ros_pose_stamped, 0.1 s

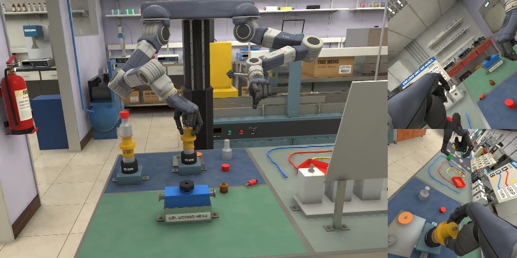R 536 -134 151, 0 0 -100, 27 96 -1, 24, tips 14 26 124, 24 66 125, 7 65 125, -10 40 60, -21 40 55. L 491 127 211, 51 -10 -85, -84 17 -52, 34, tips 15 -13 109, 15 -81 110, 6 -43 74, -10 -40 66, -22 -39 59. Base. Camera 1572 -255 488, -94 13 -30, 14 99 -3
right_pose: {position: {x: 0.5364, y: -0.1337, z: 0.1512}, orientation: {x: -0.136, y: -0.991, z: 0.002, w: 0.002}}
right_gripper: {position: 0.0243}
right_thumb: {thumb_x: 0.0136, thumb_y: 0.0263, thumb_z: 0.1239}
right_index: {index_x: 0.0240, index_y: 0.0659, index_z: 0.1251}
right_middle: {middle_x: 0.0067, middle_y: 0.0654, middle_z: 0.1253}
right_ring: {ring_x: -0.0097, ring_y: 0.0401, ring_z: 0.0603}
right_little: {little_x: -0.0211, little_y: 0.0399, little_z: 0.0545}
left_pose: {position: {x: 0.4912, y: 0.1269, z: 0.2114}, orientation: {x: -0.611, y: 0.744, z: -0.208, w: 0.172}}
left_gripper: {position: 0.0343}
left_thumb: {thumb_x: 0.0152, thumb_y: -0.0128, thumb_z: 0.1092}
left_index: {index_x: 0.0151, index_y: -0.0808, index_z: 0.1103}
left_middle: {middle_x: 0.0064, middle_y: -0.0434, middle_z: 0.0743}
left_ring: {ring_x: -0.0100, ring_y: -0.0399, ring_z: 0.0661}
left_little: {little_x: -0.0217, little_y: -0.0387, little_z: 0.0592}
base: {forward: 0.0000, left: 0.0000, turn_left: 0.000}

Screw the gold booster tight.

right_pose: {position: {x: 0.5354, y: -0.1334, z: 0.1507}, orientation: {x: -0.327, y: -0.945, z: 0.001, w: 0.000}}
right_gripper: {position: 0.0093}
right_thumb: {thumb_x: 0.0193, thumb_y: 0.0574, thumb_z: 0.1125}
right_index: {index_x: 0.0217, index_y: 0.0503, index_z: 0.1203}
right_middle: {middle_x: 0.0056, middle_y: 0.0496, middle_z: 0.1185}
right_ring: {ring_x: -0.0098, ring_y: 0.0407, ring_z: 0.0576}
right_little: {little_x: -0.0210, little_y: 0.0404, little_z: 0.0525}
left_pose: {position: {x: 0.4912, y: 0.1267, z: 0.2117}, orientation: {x: -0.611, y: 0.744, z: -0.208, w: 0.172}}
left_gripper: {position: 0.0346}
left_thumb: {thumb_x: 0.0152, thumb_y: -0.0127, thumb_z: 0.1093}
left_index: {index_x: 0.0149, index_y: -0.0809, index_z: 0.1103}
left_middle: {middle_x: 0.0064, middle_y: -0.0434, middle_z: 0.0744}
left_ring: {ring_x: -0.0100, ring_y: -0.0398, ring_z: 0.0661}
left_little: {little_x: -0.0215, little_y: -0.0388, little_z: 0.0593}
base: {forward: 0.0000, left: 0.0001, turn_left: 0.000}
